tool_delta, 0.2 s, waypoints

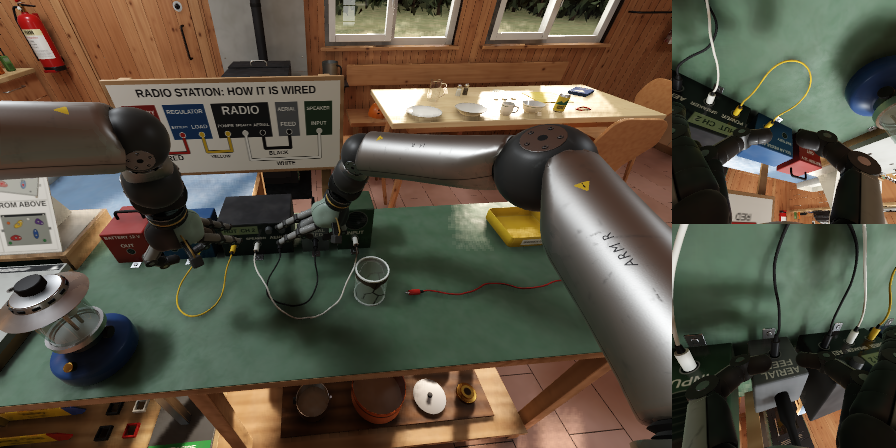R -51 521 564, -36 92 15, -91 -31 -27, 25, tips 0 -22 129, 23 103 129, 0 20 130, -23 103 129. L -311 436 417, -21 94 27, -79 0 -62, 24, tips 0 22 129, 23 -103 129, 0 -20 130, -23 -100 131. Base. Camera 613, 0 64 77, 100 0 0

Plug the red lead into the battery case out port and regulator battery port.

R523483471509497514501t500500500i500500500m500500500r500500500 L500500500500500500499t500501499i500500500m500500500r500497497 B500500500
